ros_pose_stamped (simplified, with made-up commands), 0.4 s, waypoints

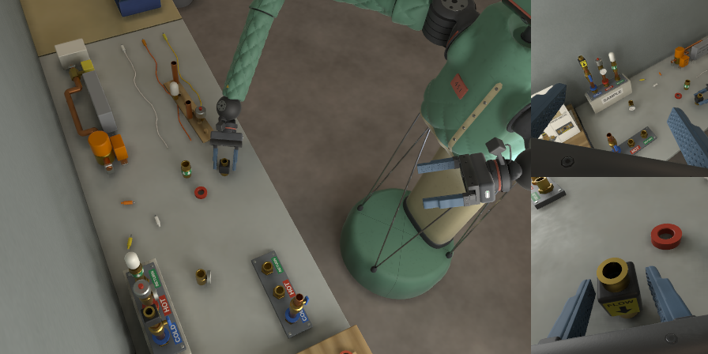R 783 -303 43, 41 76 -50, 88 -47 0, 56. L 567 258 661, 82 -42 -38, -55 -75 -38, 110. Base. Camera 1135 555 1523, -27 -44 -86, -90 43 6
right_pose: {position: {x: 0.7830, y: -0.3027, z: 0.0429}, orientation: {x: -0.743, y: -0.445, z: -0.428, w: 0.257}}
right_gripper: {position: 0.0558}
left_pose: {position: {x: 0.5673, y: 0.2580, z: 0.6606}, orientation: {x: 0.750, y: -0.357, z: 0.556, w: 0.014}}
left_gripper: {position: 0.1100}
base: {forward: 0.0000, left: 0.0000, turn_left: 0.000}

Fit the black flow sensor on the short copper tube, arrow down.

right_pose: {position: {x: 0.7826, y: -0.3027, z: 0.0432}, orientation: {x: -0.744, y: -0.445, z: -0.428, w: 0.257}}
right_gripper: {position: 0.0158}
left_pose: {position: {x: 0.5671, y: 0.2581, z: 0.6607}, orientation: {x: 0.750, y: -0.357, z: 0.556, w: 0.014}}
base: {forward: -0.0001, left: 0.0002, turn_left: 0.000}
